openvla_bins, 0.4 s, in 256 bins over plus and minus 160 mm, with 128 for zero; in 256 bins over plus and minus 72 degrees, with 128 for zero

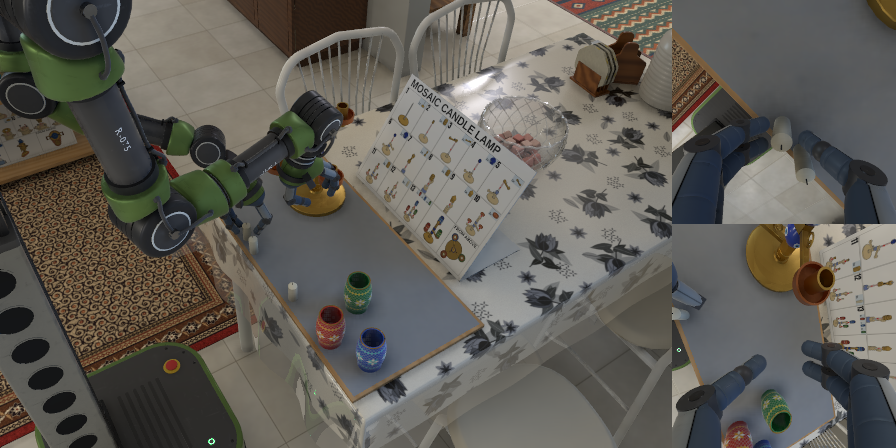R -40 -62 1338, 25 40 88, 84 -54 1, 35, tips 0 -26 146, 12 26 147, -12 26 147. L -205 7 1478, -4 69 72, 97 19 -12, 29, tips 0 23 146, 12 -23 147, -12 -23 147. Base. Camera 1892, 3 -69 -72

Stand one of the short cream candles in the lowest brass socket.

125 133 124 126 119 110 71 128 128 128 128 128 128 128 128 128 128 128 128 128 128 128 59 128 128 128 128 128 128 128 128 128 128 128 128
